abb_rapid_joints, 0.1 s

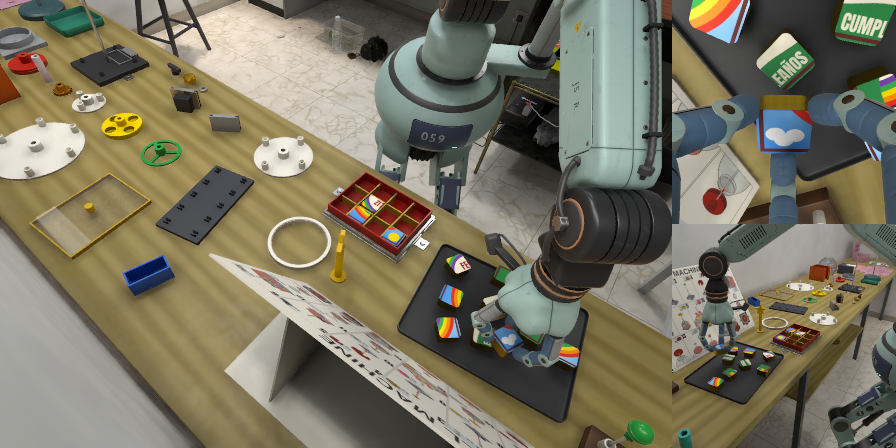R joints -4 43 73 -1 54 -89, 589 43 76, 1 0 -100, -5 100 0, 35, tips 0 -25 146, 22 13 146, -23 13 146. Torso joints 222. Base. Camera 850 -203 609, -63 -3 -78, -10 99 4
MoveAbsJ [-3.9,43.2,72.8,-0.5,53.7,-88.6], vmax, fine, tool0;
g_MoveTo 35.2;
Set_thumb [0.0,-25.3,146.0];
Set_index [22.0,12.6,146.2];
Set_middle [-22.9,12.7,146.2];
Set_torso [222.0];
Set_base [0.0,0.0,0.0];

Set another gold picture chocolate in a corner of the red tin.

MoveAbsJ [-1.1,35.5,86.0,0.3,48.7,-83.8], vmax, fine, tool0;
g_MoveTo 20.6;
Set_thumb [0.0,-19.5,143.9];
Set_index [13.1,8.2,142.4];
Set_middle [-14.3,8.6,143.1];
Set_base [-0.1,-0.1,0.0];
